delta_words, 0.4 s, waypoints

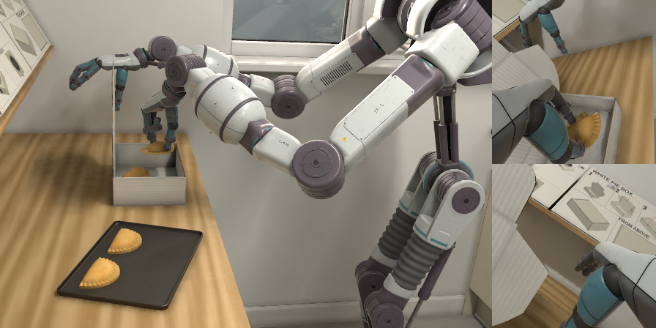R -432 455 1774, -45 88 -17, -83 -48 -28, 119, tips 21 -14 152, 30 130 154, 6 130 154. L -211 534 1594, 3 100 -2, 82 -4 -58, 18, tips 22 -31 153, 23 -84 154, 9 -56 79. Base. Camera 1507, 2 34 94, 100 -6 0

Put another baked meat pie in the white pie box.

R right 0t500500500i500500500m500500500 L right 1 down 28 near 8 ccw 1 close 15t501493499i501507498m500500500 B500500500
